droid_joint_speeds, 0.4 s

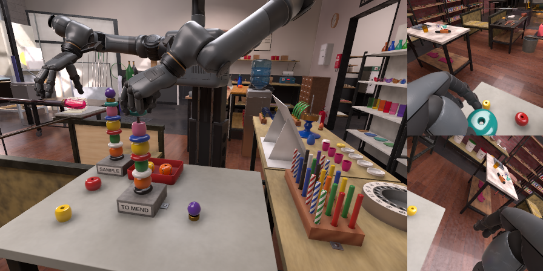R joints 49 87 -43 111 -109 63 -138, 552 -250 308, 0 0 -100, 100 0 0, 96, tips 17 -13 122, 29 106 123, 6 107 125, -18 107 121. L joints 101 72 -121 96 -25 24 166, 590 108 290, -22 -44 -87, -94 35 6, 27, tips 18 -15 124, 26 -72 125, 6 -45 63, -14 -43 56. Torso joints 790. Camera 1005 491 401, -86 -40 -31, -43 90 3

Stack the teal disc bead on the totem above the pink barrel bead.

[0.00, 0.00, 0.00, 0.00, 0.00, 0.00, 0.00, 0.00, 0.000, 0.000, 0.000, 0.000, 0.000, 0.000, 0.000, 0.000, 0.000, 0.000, 0.000, 0.000, -0.06, -0.02, 0.02, 0.00, 0.01, -0.04, -0.04, 0.87, 0.000, 0.000, 0.000, 0.000, 0.000, 0.000, 0.000, 0.000, 0.000, 0.000, 0.000, 0.000, 0.000]
